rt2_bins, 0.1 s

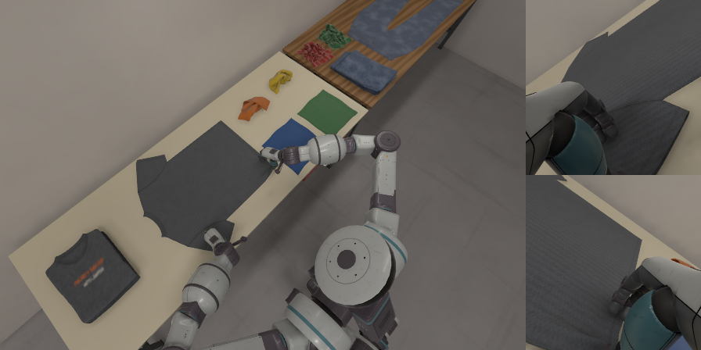R 753 -284 832, 4 0 -100, 100 1 4, 46, tips 21 25 153, 30 91 155, 6 91 155. L 637 210 831, 3 0 -100, -100 -1 -3, 53, tips 21 -21 153, 30 -94 154, 6 -95 154. Base. Camera 310 271 2178, 28 -32 -90, -73 -69 2

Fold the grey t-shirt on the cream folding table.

0 128 128 124 128 128 128 156 128 128 128 128 128 128 128 128 128 128 128 125 128 128 128 140 128 128 128 128 128 128 128 128 128 128 128 128
